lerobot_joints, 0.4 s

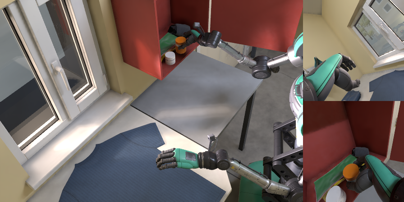R joints 42 13 -14 101 -23 -92 102, 637 -280 1161, 78 8 -62, 11 -99 1, 47, tips 15 16 124, 21 77 126, 4 79 125, -13 75 121, -27 75 109. L joints 5 26 10 117 3 -36 23, 574 381 1099, 75 16 -64, -62 -13 -77, 40, tips 15 -20 124, 21 -74 125, 4 -74 125, -12 -74 121, -27 -77 109. Torso joints 333. Base. Camera 358 1006 2169, 24 -64 -73, -96 -25 -9
{"right_j1.pos": 42.4, "right_j2.pos": 12.7, "right_j3.pos": -14.0, "right_j4.pos": 100.8, "right_j5.pos": -22.6, "right_j6.pos": -92.4, "right_j7.pos": 102.3, "right_grip.pos": 49, "right_thumb_x.pos": 15.0, "right_thumb_y.pos": 15.8, "right_thumb_z.pos": 124.4, "right_index_x.pos": 21.1, "right_index_y.pos": 77.3, "right_index_z.pos": 125.5, "right_middle_x.pos": 3.7, "right_middle_y.pos": 78.5, "right_middle_z.pos": 125.1, "right_ring_x.pos": -12.6, "right_ring_y.pos": 74.6, "right_ring_z.pos": 121.4, "right_little_x.pos": -27.1, "right_little_y.pos": 74.8, "right_little_z.pos": 109.0, "left_j1.pos": 5.1, "left_j2.pos": 26.3, "left_j3.pos": 10.4, "left_j4.pos": 116.5, "left_j5.pos": 3.5, "left_j6.pos": -36.5, "left_j7.pos": 22.6, "left_grip.pos": 41, "left_thumb_x.pos": 14.7, "left_thumb_y.pos": -19.6, "left_thumb_z.pos": 124.2, "left_index_x.pos": 21.1, "left_index_y.pos": -74.1, "left_index_z.pos": 125.4, "left_middle_x.pos": 3.9, "left_middle_y.pos": -74.3, "left_middle_z.pos": 125.3, "left_ring_x.pos": -12.4, "left_ring_y.pos": -74.4, "left_ring_z.pos": 121.3, "left_little_x.pos": -27.0, "left_little_y.pos": -76.7, "left_little_z.pos": 109.4, "t1.pos": 333.3, "forward.pos": 0.0, "left.pos": 0.0, "turn_left.pos": 0.0}

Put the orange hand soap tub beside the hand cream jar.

{"right_j1.pos": 41.3, "right_j2.pos": 12.6, "right_j3.pos": -14.1, "right_j4.pos": 100.1, "right_j5.pos": -23.0, "right_j6.pos": -91.0, "right_j7.pos": 103.1, "right_grip.pos": 34, "right_thumb_x.pos": 16.5, "right_thumb_y.pos": 39.1, "right_thumb_z.pos": 119.5, "right_index_x.pos": 20.7, "right_index_y.pos": 64.3, "right_index_z.pos": 123.5, "right_middle_x.pos": 4.0, "right_middle_y.pos": 71.6, "right_middle_z.pos": 123.5, "right_ring_x.pos": -12.5, "right_ring_y.pos": 72.7, "right_ring_z.pos": 121.5, "right_little_x.pos": -27.1, "right_little_y.pos": 74.7, "right_little_z.pos": 108.9, "left_j1.pos": 5.1, "left_j2.pos": 26.3, "left_j3.pos": 10.5, "left_j4.pos": 116.6, "left_j5.pos": 3.5, "left_j6.pos": -36.4, "left_j7.pos": 22.6, "left_grip.pos": 42, "left_thumb_x.pos": 14.8, "left_thumb_y.pos": -19.4, "left_thumb_z.pos": 124.2, "left_index_x.pos": 21.1, "left_index_y.pos": -74.1, "left_index_z.pos": 125.4, "left_middle_x.pos": 4.0, "left_middle_y.pos": -74.9, "left_middle_z.pos": 125.2, "left_ring_x.pos": -12.4, "left_ring_y.pos": -74.4, "left_ring_z.pos": 121.3, "left_little_x.pos": -27.1, "left_little_y.pos": -76.1, "left_little_z.pos": 109.4, "t1.pos": 333.3, "forward.pos": 0.0, "left.pos": 0.0, "turn_left.pos": 0.0}
